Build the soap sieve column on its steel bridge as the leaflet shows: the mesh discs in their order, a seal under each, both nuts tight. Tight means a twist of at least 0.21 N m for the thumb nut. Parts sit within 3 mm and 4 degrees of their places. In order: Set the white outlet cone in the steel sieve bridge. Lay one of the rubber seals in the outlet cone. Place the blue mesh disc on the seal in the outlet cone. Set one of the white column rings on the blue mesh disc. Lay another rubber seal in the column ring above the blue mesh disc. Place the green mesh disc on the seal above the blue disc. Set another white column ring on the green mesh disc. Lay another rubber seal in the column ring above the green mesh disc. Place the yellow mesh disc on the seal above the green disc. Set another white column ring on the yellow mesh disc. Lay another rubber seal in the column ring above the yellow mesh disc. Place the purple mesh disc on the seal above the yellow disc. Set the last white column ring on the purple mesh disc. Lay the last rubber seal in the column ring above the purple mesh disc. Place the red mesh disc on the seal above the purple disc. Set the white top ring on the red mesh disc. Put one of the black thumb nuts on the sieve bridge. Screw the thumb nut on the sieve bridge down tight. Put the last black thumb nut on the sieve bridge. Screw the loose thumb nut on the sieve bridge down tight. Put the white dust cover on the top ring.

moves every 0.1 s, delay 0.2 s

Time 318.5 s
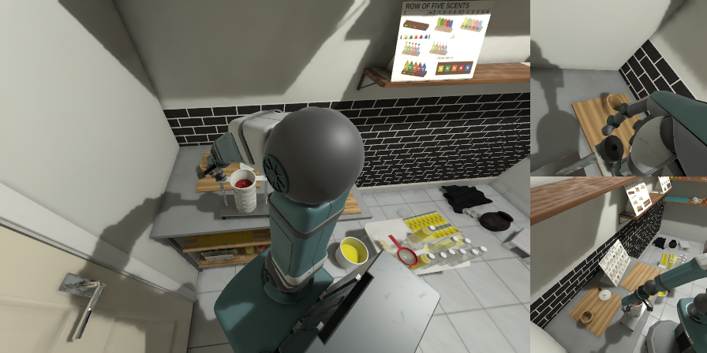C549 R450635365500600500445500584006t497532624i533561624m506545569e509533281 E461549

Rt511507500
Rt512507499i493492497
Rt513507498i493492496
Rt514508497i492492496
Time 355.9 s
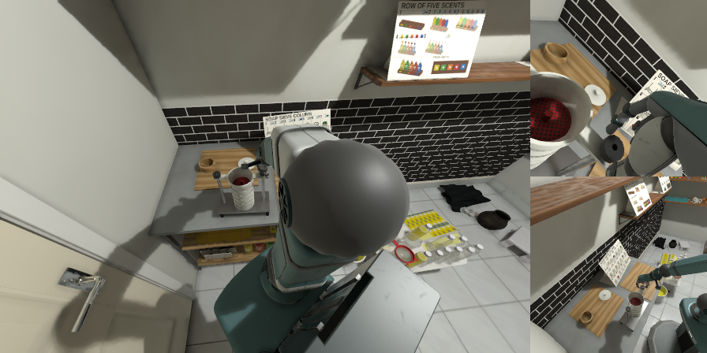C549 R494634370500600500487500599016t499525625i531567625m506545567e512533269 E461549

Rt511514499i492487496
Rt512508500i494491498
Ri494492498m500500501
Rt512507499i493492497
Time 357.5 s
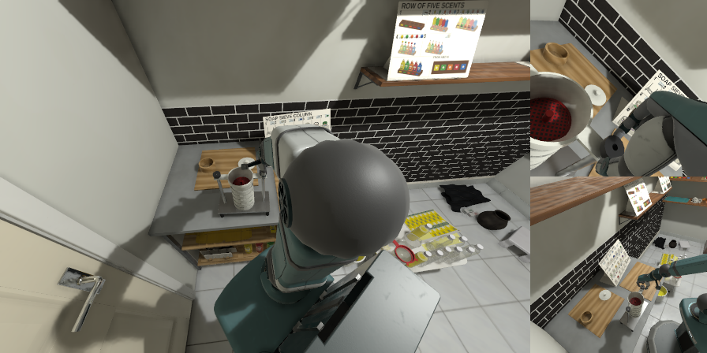C549 R494634370500600500487500599021t516522625i515571625m506545569e512533269 E461549

Rt483509500i516492500
Rt493510500i508491500
Rt503512499i498489498
Rt510514499i493487497
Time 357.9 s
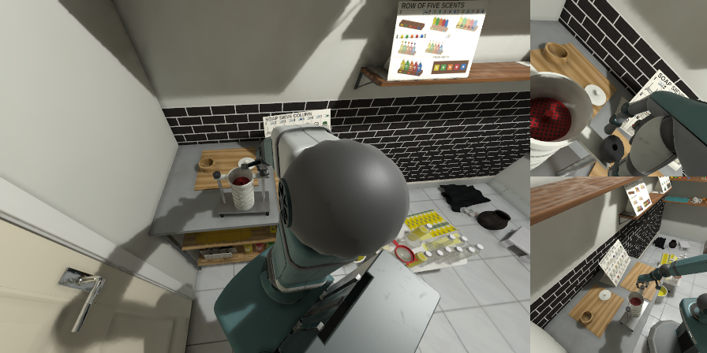C549 R494634370500600500487500599013t497527625i533565625m506545569e512533269 E461549

Rt512509500i493490497
Rt511507500
Rt511507499i493492497
Rt512507499i493492497
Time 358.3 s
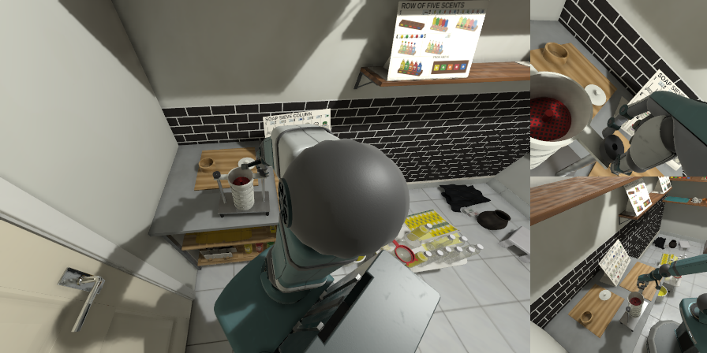C549 R494634370500600500487500599005t500533625i530560625m506545569e512533269 E461549

Rt513508498i492492497
Rt514509497i492492496
Rt514511497i492491496
Rt513512496i493490496
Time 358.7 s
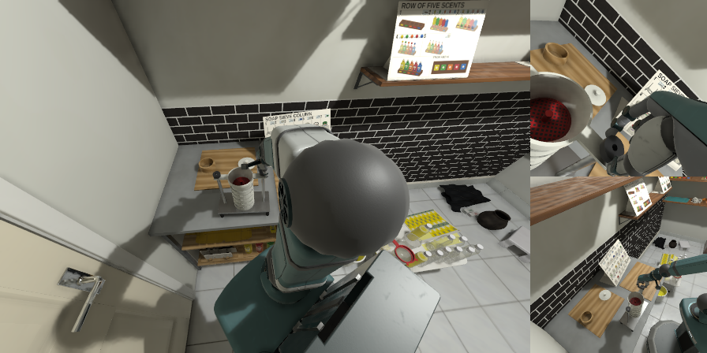C549 R494634370500600500487500599011t504528625i525563625m506545569e512533269 E461549

Rt511513496
Rt506500499i497501500
Rt504497500i499504500
Rt503496500i499505500
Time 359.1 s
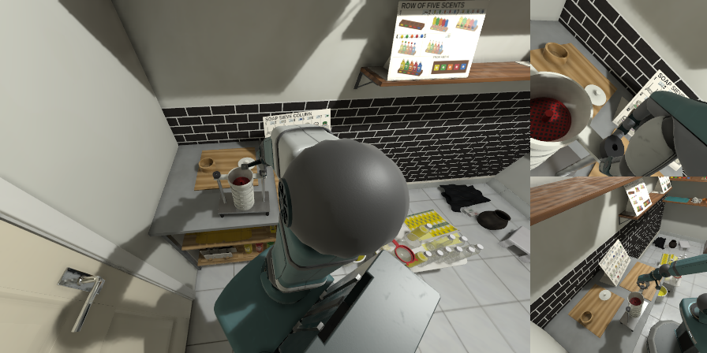C549 R494634370500600500486500599015t514525625i515566625m506545569e512533269 E461549

Rt498497500i501504500
Rt490499500i508501500
Rt483504500i515496500
Rt481508500i517492500
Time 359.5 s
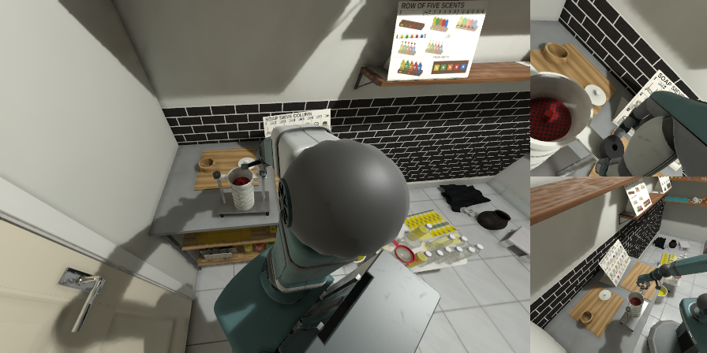C549 R494634370500600500487500599021t516522625i515572625m506545569e512533269 E461549

Rt488510500i511491500
Rt499511500i502490499
Rt508514499i494487497
Rt511513499i492487496
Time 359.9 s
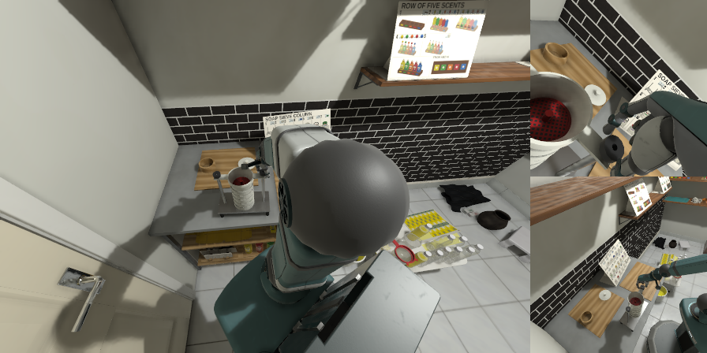C549 R494634370500600500487500599011t496529625i533564625m506545569e512533269 E461549

Rt512507500i494491498
Rt512506500i494492497
Rt513507499i494492497
Rt513508498i493492496
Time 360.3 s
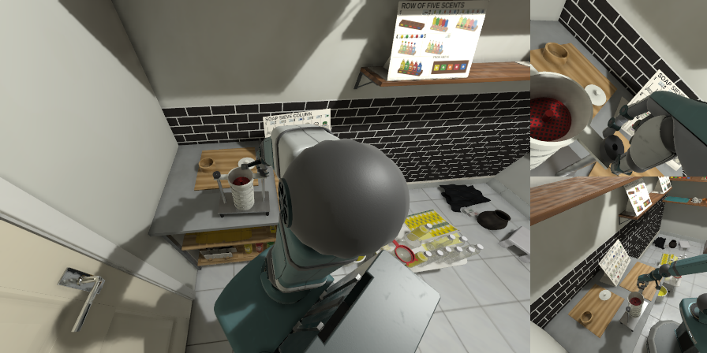C549 R494634370500600500487500599005t500532625i530560625m506545569e512533269 E461549

Rt513509497i492492496
Rt514510497i492492496
Rt514511496i493490496
Rt513513497i495489497
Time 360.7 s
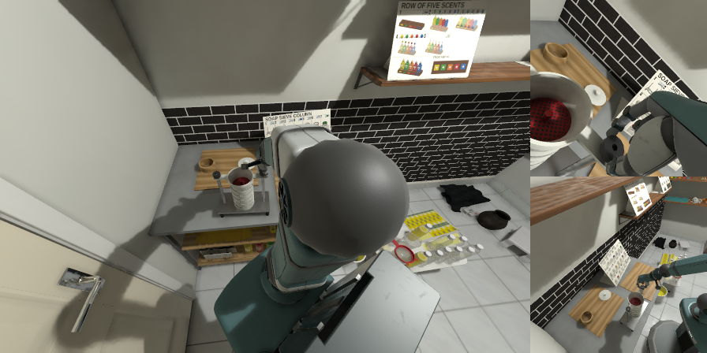C549 R494634370500600500487500599011t505528625i523564625m506545569e512533269 E461549

hold
Rt505498500i497503500
Rt503496500i498505500
Rt501495500i499505500
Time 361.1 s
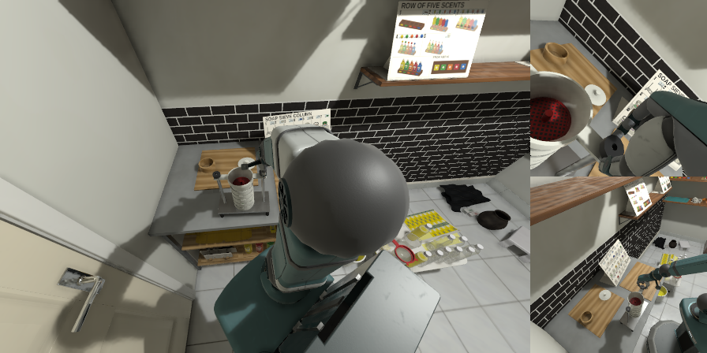C549 R494634370500600500486500599015t514526625i516567625m506545569e512533269 E461549

Rt494497500i505503500
Rt486502500i513498500
Rt482507500i518493500
Rt485510499i514491499
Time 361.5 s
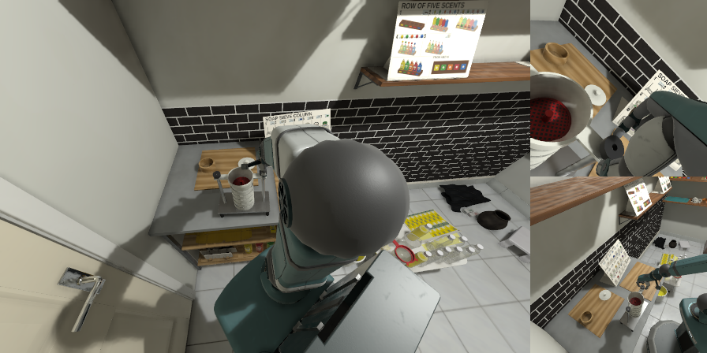C549 R494634370500600500487500599022t513521625i517571625m506545569e512533269 E461549

Rt494510499i505490499
Rt505512499i497489498
Rt510513499i492487497
Rt512508500i494491497
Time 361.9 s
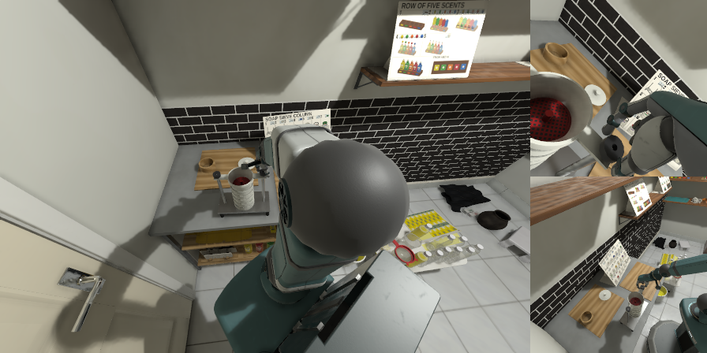C549 R494634370500600500487500599007t497531624i533561625m506545569e512533269 E461549

Ri494492497
Rt512507500i494492497
Rt512508499i492492497
Rt513508497i492492496
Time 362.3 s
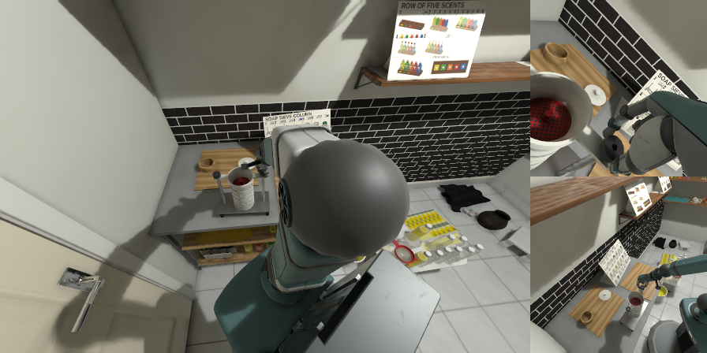C549 R494634370500600500487500599006t501532625i530560625m506545569e512533269 E461549

Rt514509497i492492496
Rt514511496i493490496
Rt513512497i494489497
R500500500
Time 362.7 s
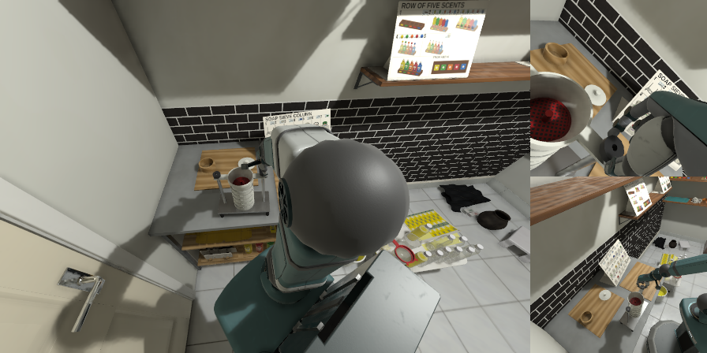C549 R494634370500600500486500599013t507527625i522565625m506545569e512533269 E461549

Rt505499500i497502500
Rt503496500i498504500
Rt502495500i498505500
Rt497497500i502504500
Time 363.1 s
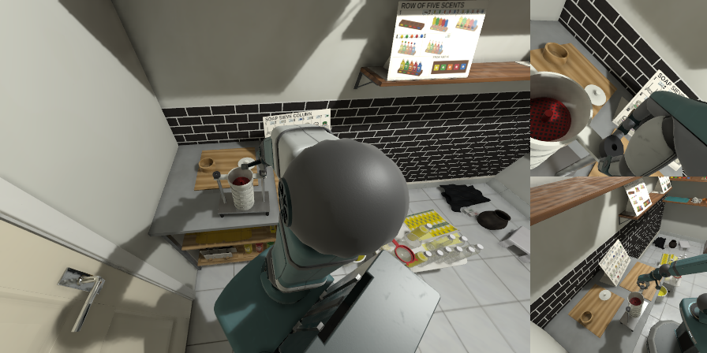C549 R494634370500600500486500599016t515525625i515567625m506545569e512533269 E461549

Rt489500500i510501500
Rt483505500i517495500
Rt483509499i517492499
Rt490510499i509491499
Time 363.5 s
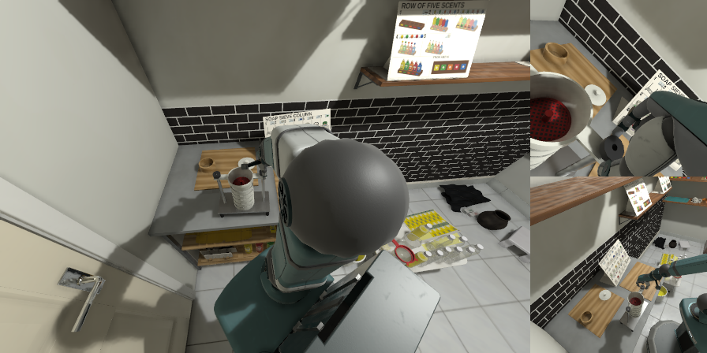C549 R494634370500600500487500599022t510522625i520571625m506545569e512533269 E461549

Rt501512499i500489498
Rt508513500i493487498
Rt510513499i492487497
Rt511507500i494492498
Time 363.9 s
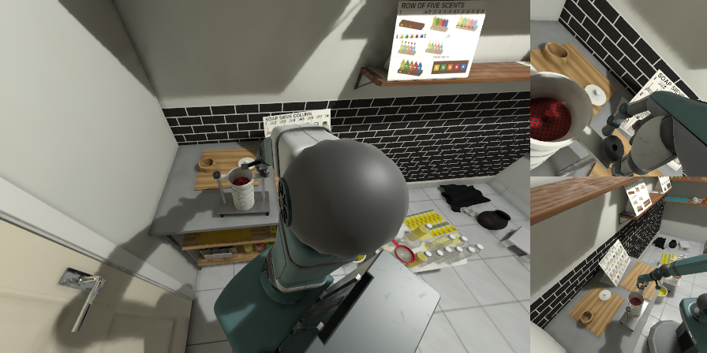C549 R494634370500600500487500599005t498532624i532560624m506545569e512533269 E461549

Rt512507500i494492497
Rt513507499i493493496
Rt513508498i492493496
Rt514509497i492492496
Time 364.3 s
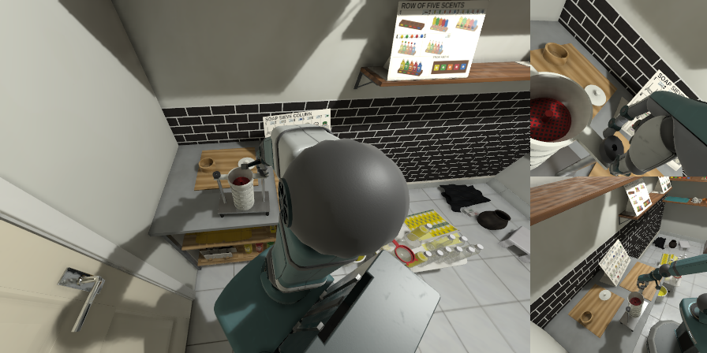C549 R494634370500600500487500599007t501531625i529561625m506545569e512533269 E461549

Rt514510497i493491497
Rt513512497i493490497
Rt512513497
hold
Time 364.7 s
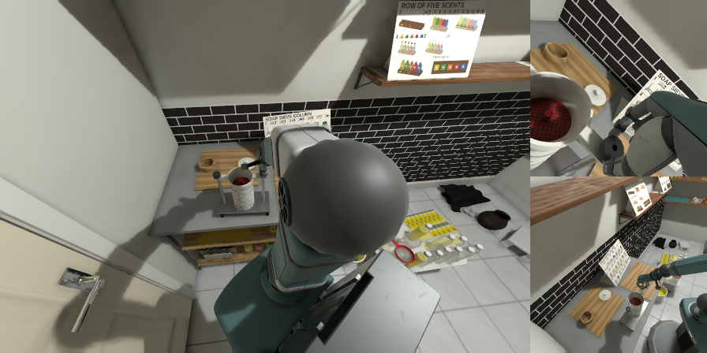C549 R494634370500600500486500599014t509526625i520565625m506545569e512533269 E461549

Rt504498499i499503500
Rt502495499i499506500
Rt499495500i500505500
Rt492498500i507503500
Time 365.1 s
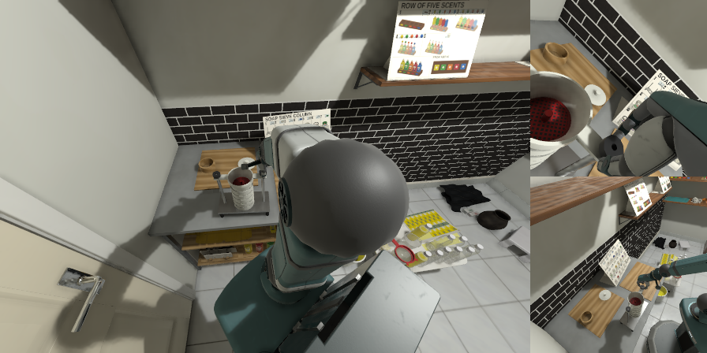C549 R494634370500600500486500599017t516524625i515567625m506545569e512533269 E461549

Rt484503500i514497500
Rt482508500i518493500
Rt487510500i513491500
Rt497511500i504490499
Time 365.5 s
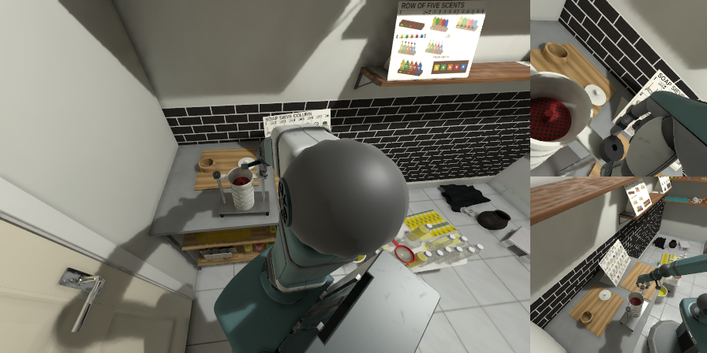C549 R494634370500600500487500599020t506522625i524570625m506545569e512533269 E461549

Rt506513499i495488497
Rt511514499i492487496
Rt512508500i494491498
Ri494492497
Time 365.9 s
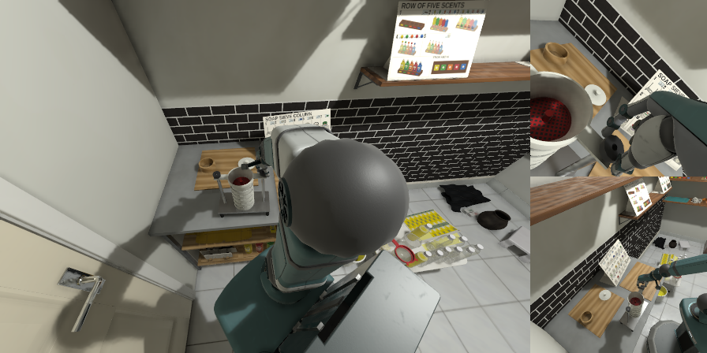C549 R494634370500600500487500599004t498533625i531559624m506545569e512533269 E461549

Rt512507499i493492497
Rt512508498i492493496
Rt514509497i492492496
Rt514510497i492492496
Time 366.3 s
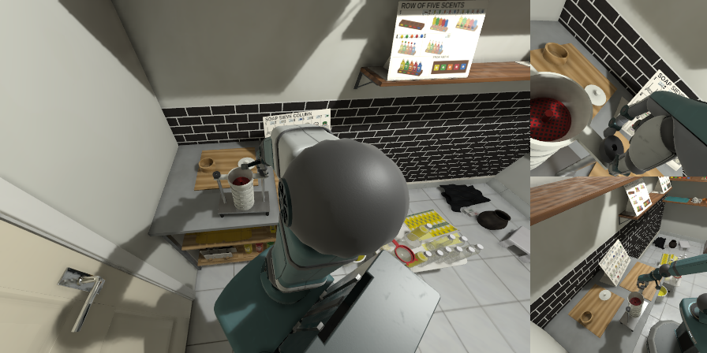C549 R494634370500600500487500599008t502530625i528561625m506545569e512533269 E461549

Rt514511497i493491497
Ri494489497
Rt510514496
R500500500t504499499i497502500
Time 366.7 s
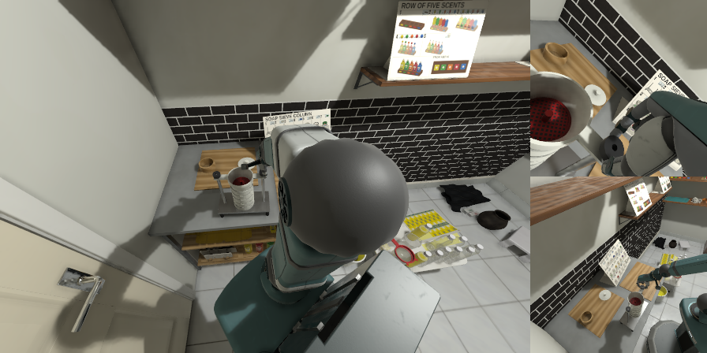C549 R494634370500600500486500599014t511526625i518566625m506545569e512533269 E461549

Rt503496499i499505500
Rt501496500i499506500
Rt496497500i504504500
Rt487501500i512499500
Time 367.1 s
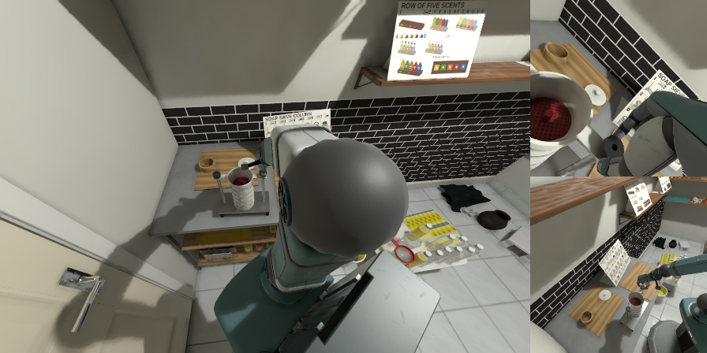C549 R494634370500600500486500599019t516523624i514569625m506545569e512533269 E461549

Rt482506500i517494500
Rt483509500i515491500
Rt492510500i507491499
Rt503512500i499489498
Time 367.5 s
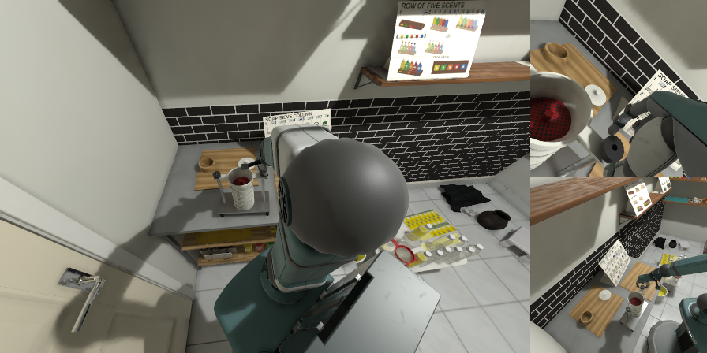C549 R494634370500600500487500599018t502524625i528568625m506545569e512533269 E461549

Rt510514500i493487497
Rt512509500
Rt512508500i494492498
Rt512507499i493492497
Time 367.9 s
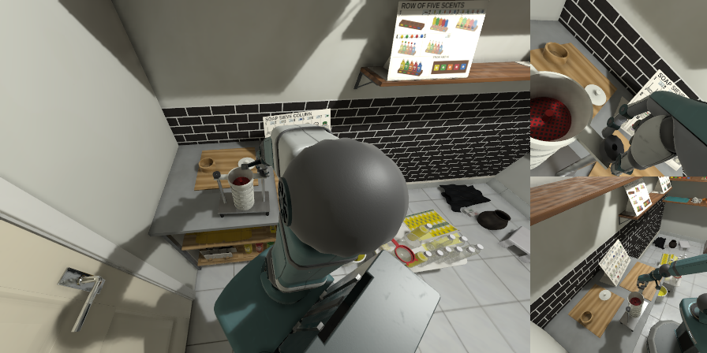C549 R494634370500600500487500599004t499533625i531559625m506545569e512533269 E461549

Rt512508498i493492496
Rt513509497i492492496
Rt514510497i493492496
Rt514511497i492491497
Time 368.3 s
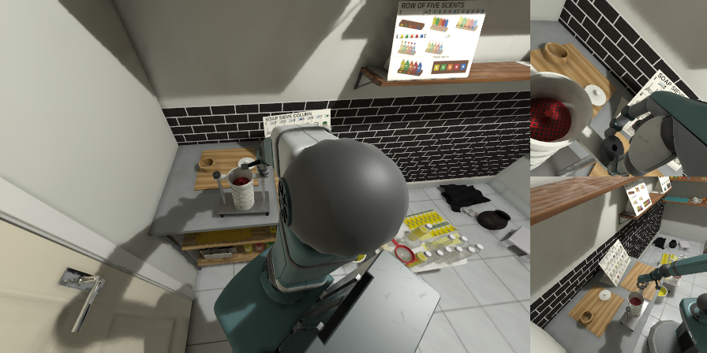C549 R494634370500600500487500599009t503529625i527562625m506545569e512533269 E461549

Rt513512497i493490497
Rt511514496
Rt506500500i497502500
Rt503497500i499504500
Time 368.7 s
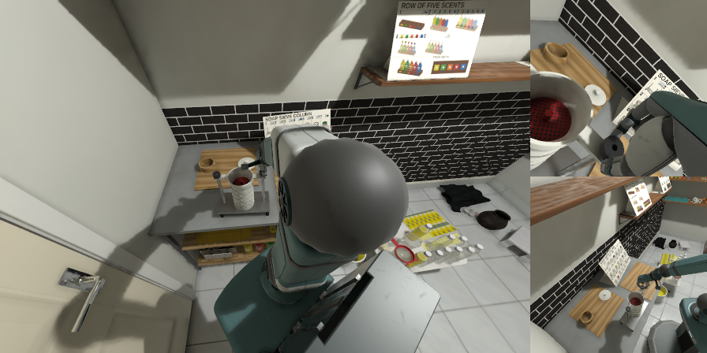C549 R494634370500600500486500599015t512526625i516566625m506545569e512533269 E461549

Rt502495500i499506500
Rt499497499i502504499
Rt491499500i509501500
Rt483504500i515496500
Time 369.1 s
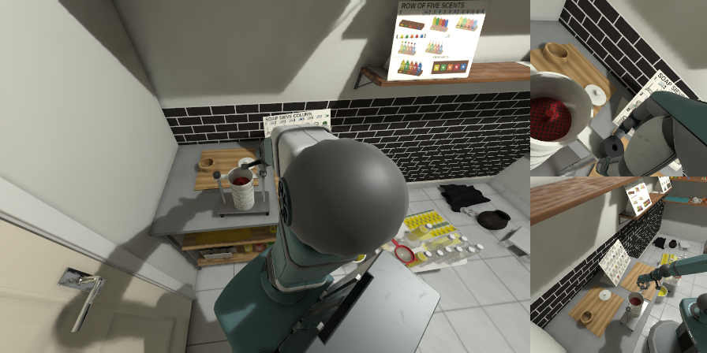C549 R494634370500600500487500599021t516522625i515571625m506545569e512533269 E461549

Rt482508500i517492500
Rt488510499i510491499
Rt499512500i502490499
Rt507513499i494488497
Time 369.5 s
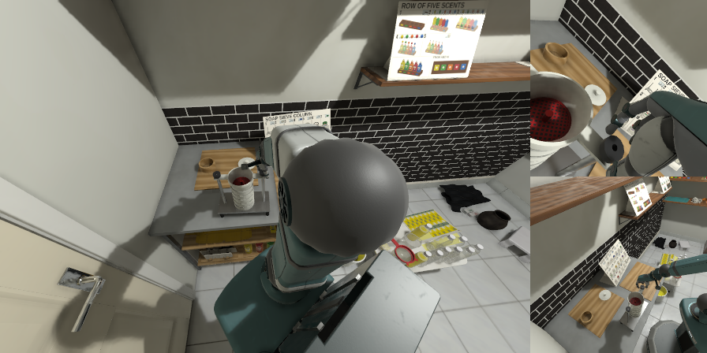C549 R494634370500600500487500599015t499525625i531566625m506545569e512533269 E461549

Rt510513499i492487497
Rt512508500i494491498
Rt512507500i494492498
Rt513507499i494492497
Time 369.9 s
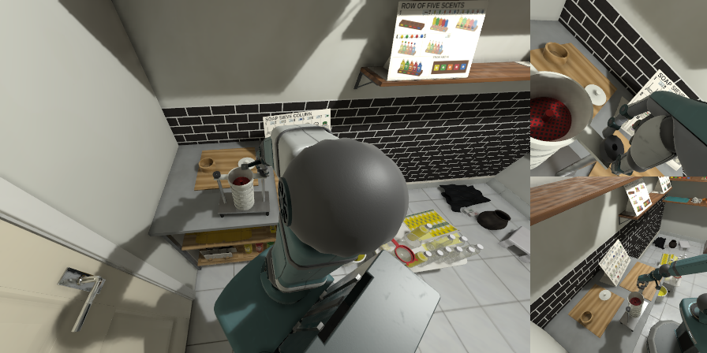C549 R494634370500600500487500599004t498533624i530560625m506545569e512533269 E461549

Rt513508498i493492496
Rt514509497i492492496
Rt514510497i492492496
Rt514512496i493491496
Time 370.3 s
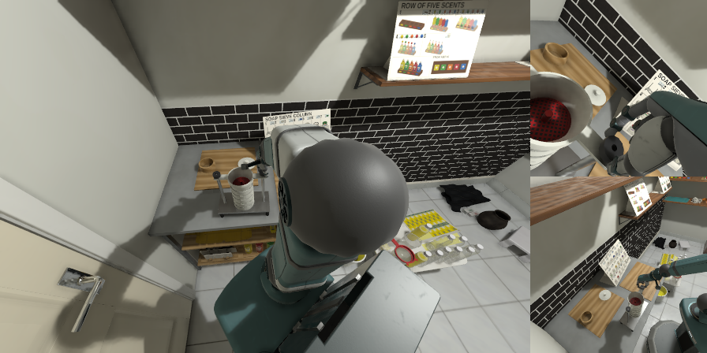C549 R494634370500600500487500599010t503529625i526562625m506545569e512533269 E461549

Rt512513496i495489496
Rt510514496i497488497
Rt505499500i497503500
Rt503496500i498506500
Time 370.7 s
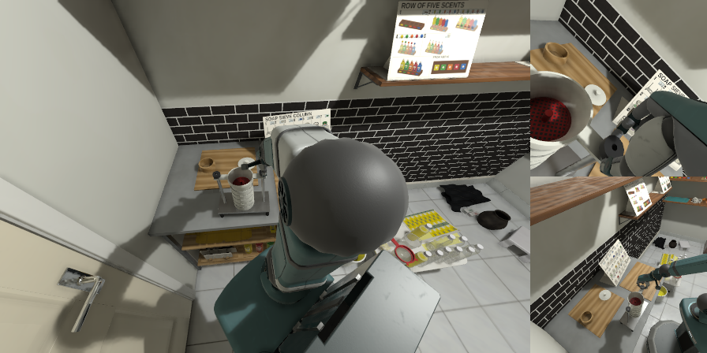C549 R494634370500600500486500599015t513526625i517566625m506545569e512533269 E461549

Rt501495500
Rt494497500i506503500
Rt486502500i513498500
Rt481507500i517493500
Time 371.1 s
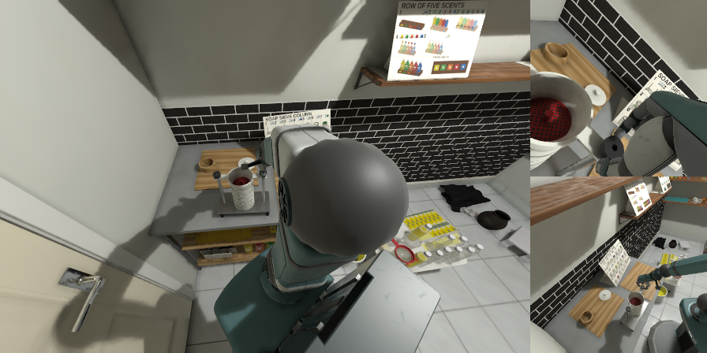C549 R494634370500600500487500599021t516522625i514571625m506545569e512533269 E461549

Rt485510500i514491500
Rt495511500i506490500
Rt505513499i497488498
Rt510514499i492487497
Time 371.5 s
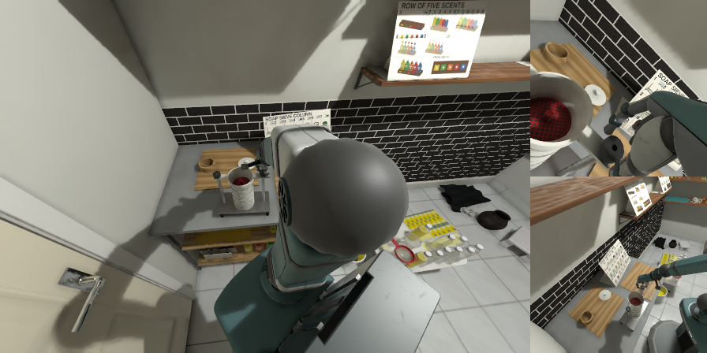C549 R494634370500600500487500599012t497527625i533565625m506545569e512533269 E461549

Rt512509500i493491497
hold
Rt512507499i494492496
Rt513508498i493492496
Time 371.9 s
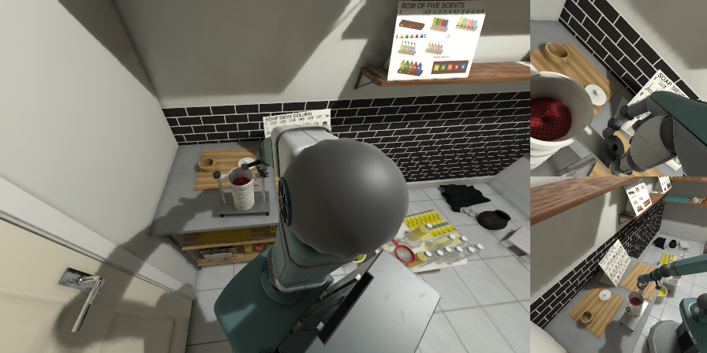C549 R494634370500600500487500599005t499532625i530560625m506545569e512533269 E461549

Rt513509497i492492496
Rt514510497i492492496
Rt514511497i493491497
Rt513513497i494490497
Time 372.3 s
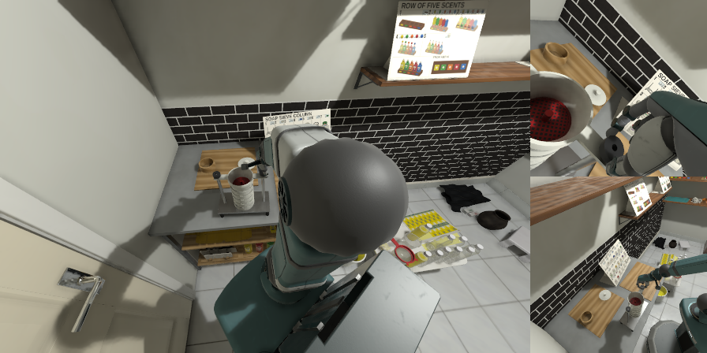C549 R494634370500600500486500599011t505528625i524564625m506545569e512533269 E461549

Rt511514496
Rt505499499i496502500
Rt503496499i498504500
Rt502495500i498505500
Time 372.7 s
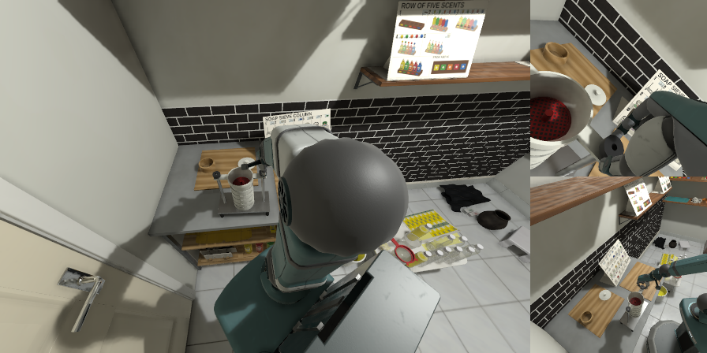C549 R494634370500600500486500599015t514526625i516566625m506545569e512533269 E461549

R500500500t497497500i502504500
Rt489500500i510501500
Rt482505500i516495500
Rt483509500i517492500
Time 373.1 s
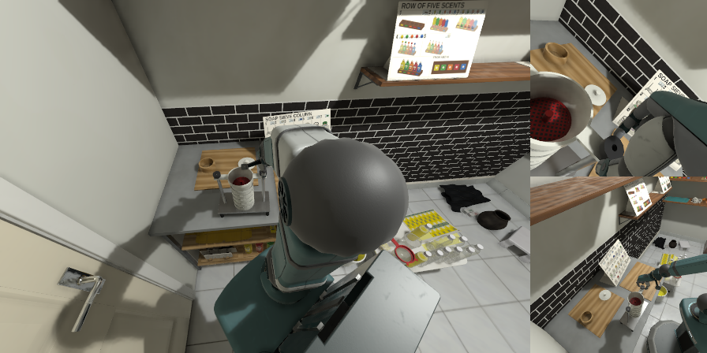C549 R494634370500600500487500599022t515521625i516571625m506545569e512533269 E461549

Rt490510500i509491499
Rt501512499i500489498
Rt509514499i493487497
Rt511513499i493487497
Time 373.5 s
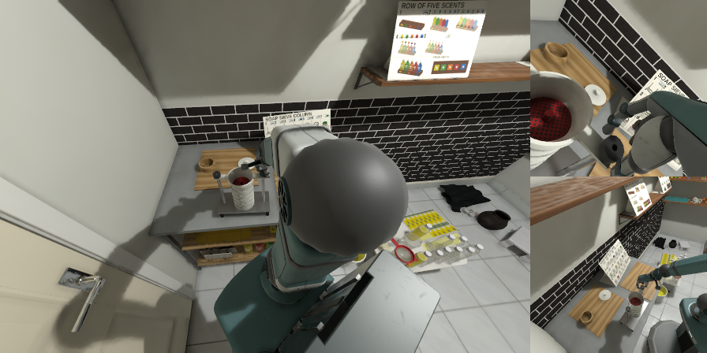C549 R494634370500600500487500599010t496529625i533563625m506545569e512533269 E461549

Rt512508500i494491498
Rt512507500i494492497
Rt513507499i493493497
Rt513508498i492493496
